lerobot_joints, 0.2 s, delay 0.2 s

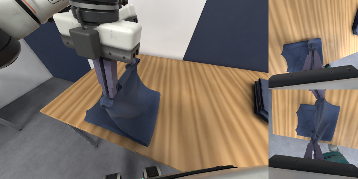R joints 142 10 -105 98 -40 78 104, 334 32 224, 4 8 -100, -46 -88 -9, 8. L joints 109 1 -82 47 -62 101 26, 505 -50 223, -16 -31 -94, -43 -84 34, 7. Torso joints 238. Base. Head -8 45. Camera 150 -12 409, 70 -10 -71, -14 -99 0
{"right_j1.pos": 142.3, "right_j2.pos": 10.3, "right_j3.pos": -104.9, "right_j4.pos": 97.6, "right_j5.pos": -40.4, "right_j6.pos": 77.8, "right_j7.pos": 104.3, "right_grip.pos": 6, "left_j1.pos": 108.9, "left_j2.pos": 1.1, "left_j3.pos": -81.9, "left_j4.pos": 46.6, "left_j5.pos": -62.4, "left_j6.pos": 100.8, "left_j7.pos": 26.0, "left_grip.pos": 6, "t1.pos": 237.6, "forward.pos": 0.0, "left.pos": 0.0, "turn_left.pos": 0.0, "pan.pos": -8.1, "tilt.pos": 45.1}

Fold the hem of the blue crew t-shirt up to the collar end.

{"right_j1.pos": 137.7, "right_j2.pos": 2.0, "right_j3.pos": -107.2, "right_j4.pos": 91.5, "right_j5.pos": -42.4, "right_j6.pos": 76.2, "right_j7.pos": 104.3, "right_grip.pos": 4, "left_j1.pos": 105.1, "left_j2.pos": 6.2, "left_j3.pos": -83.4, "left_j4.pos": 50.8, "left_j5.pos": -64.4, "left_j6.pos": 98.6, "left_j7.pos": 23.3, "left_grip.pos": 4, "t1.pos": 237.6, "forward.pos": 0.0, "left.pos": 0.0, "turn_left.pos": 0.0, "pan.pos": -8.0, "tilt.pos": 45.1}
